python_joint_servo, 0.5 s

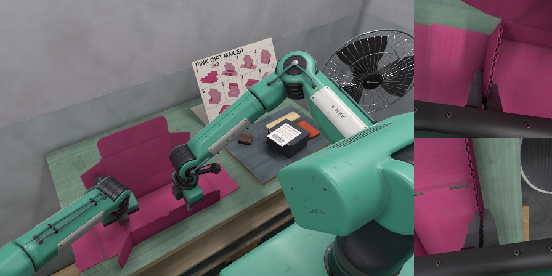R joints 105 8 -120 101 -80 60 -4, 505 31 63, 1 1 -100, -100 0 -1, 3. L joints 85 46 -105 105 68 -67 65, 600 229 17, 24 0 -97, 0 -100 0, 3. Torso joints 621. Base. Camera 5 256 866, 63 -37 -68, -52 -85 -2
right.servo_j([1.826, 0.147, -2.101, 1.760, -1.400, 1.042, -0.066])
right.gripper.move(0.003)
left.servo_j([1.483, 0.809, -1.832, 1.836, 1.193, -1.164, 1.138])
left.gripper.move(0.003)
torso.move(0.621)
base.move(0.000, 0.000, 0.000)

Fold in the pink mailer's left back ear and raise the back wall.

right.servo_j([1.822, 0.149, -2.101, 1.757, -1.400, 1.040, -0.071])
right.gripper.move(0.000)
left.servo_j([1.490, 0.757, -1.833, 1.715, 1.378, -1.214, 1.015])
left.gripper.move(0.005)
torso.move(0.619)
